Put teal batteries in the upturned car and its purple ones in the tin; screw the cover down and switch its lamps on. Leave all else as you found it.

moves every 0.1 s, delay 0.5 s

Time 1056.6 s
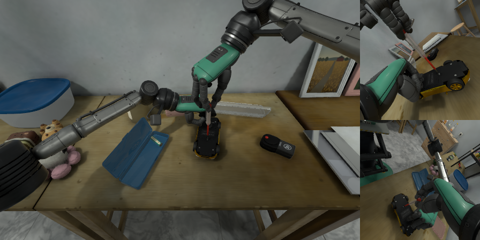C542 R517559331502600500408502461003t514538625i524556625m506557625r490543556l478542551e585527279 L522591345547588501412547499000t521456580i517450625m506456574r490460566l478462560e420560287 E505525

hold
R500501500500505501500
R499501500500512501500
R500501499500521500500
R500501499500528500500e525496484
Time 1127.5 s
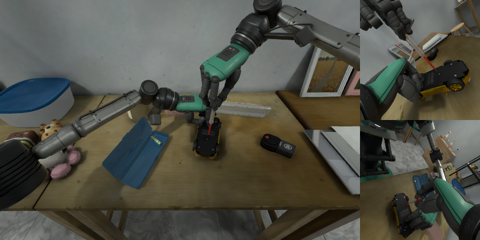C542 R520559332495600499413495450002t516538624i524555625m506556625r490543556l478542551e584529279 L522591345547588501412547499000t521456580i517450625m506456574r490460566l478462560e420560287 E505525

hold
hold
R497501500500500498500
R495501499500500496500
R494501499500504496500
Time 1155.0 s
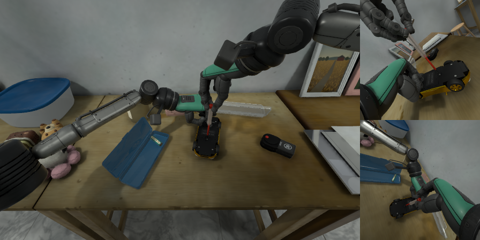C542 R518559330499600501451499587003t514538625i524555625m506557625r490543556l478542551e603518264 L522591345547588501412547499000t521456580i517450625m506456574r490460566l478462560e420560287 E505525

R500501500500548500500t503512496i499494498m500495498e457488516
R500502500500541500500e460482508
R500501500500535499500e463476502
R500501500500527499500e471480499 Li499497500
R500501501500519500500
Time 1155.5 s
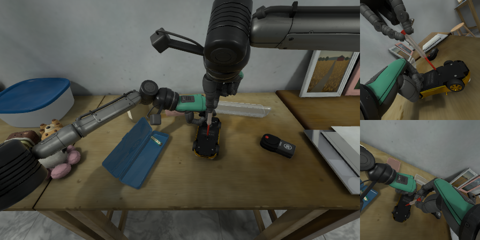C542 R517559331498600502542499591003t514538625i524555625m506557625r490543556l478542551e587510274 L522591345547588501412547499000t521456580i517450625m506456574r490460566l478462560e420560287 E505525

R500501501500510500500
hold
hold
hold
hold
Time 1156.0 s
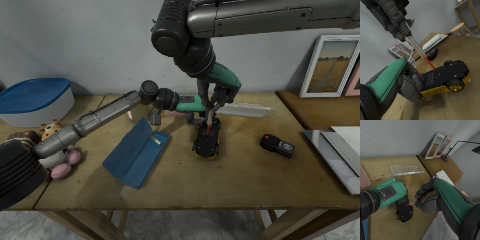C542 R518559331500600504590498544002t515539625i524555625m506557625r490543556l478542551e569501277 L522591345547588501412547499000t521456580i517450625m506456574r490460566l478462560e420560287 E505525

hold
R500500500
R500498500499499500500
R500497500499493500500e503490494
R500497500500486500500e507484490
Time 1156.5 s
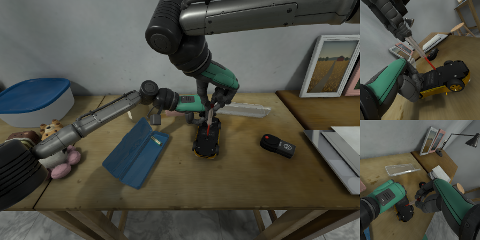C542 R518559331500600504593498536002t515539625i524555625m506557625r490543556l478542551e567501278 L522591345547588501412547499000t521456580i517450625m506456574r490460566l478462560e420560287 E505525

R501498499501476500500
R501499499500468501500e528493488
R502500499500459501500
R502500499500452501500
R502500499501445500500
R502500499501441500500
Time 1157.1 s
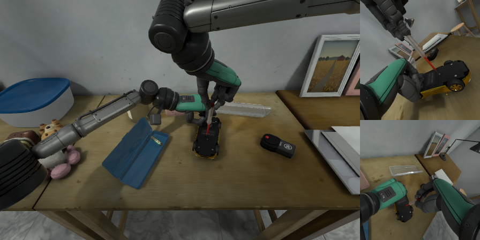C542 R518558331500600504588498548003t515539625i524556625m506557625r490543556l478542551e568498276 L522591345547588501412547499000t521456580i517450625m506456574r490460566l478462560e420560287 E505525

R502500499501441501500
R502500500501443501500e540526480
R502500501501446501500
R502500502501449501500
R502499502501450501500
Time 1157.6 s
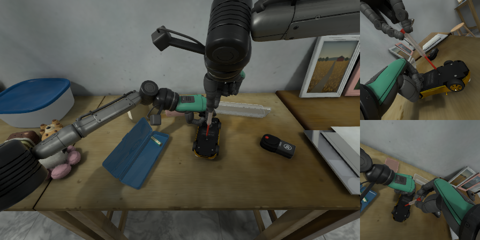C542 R518558331497600502527498596003t515539625i524556625m506557625r490543556l478542551e587499268 L522591345547588501412547499000t521456580i517450625m506456574r490460566l478462560e420560287 E505525

R501499502501449500500e500542513
R501500502501447500500
R501502501501447500500
R501500501501448501500
R500500500500453500500 Li499496500
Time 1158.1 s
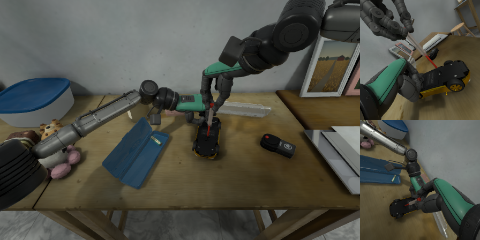C542 R519558330497600500437498578002t515539625i524556625m506557625r490543556l478542551e604511261 L522591344547588501412547499000t521456580i517450625m506456574r490460566l478462560e420560287 E505525

R499500501500461500500
R499500500500470499500
R500500500500479499500
R500500500500488499500
R500500500500496500500
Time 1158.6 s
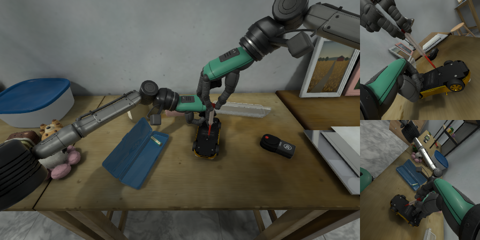C542 R520558331497600500400497499002t515539625i524556625m506557625r490543556l478542551e598527270 L522591345547588501412547499000t521456580i517450625m506456574r490460566l478462560e420560287 E505525

hold
hold
hold
R500500501500499500500
R499501501
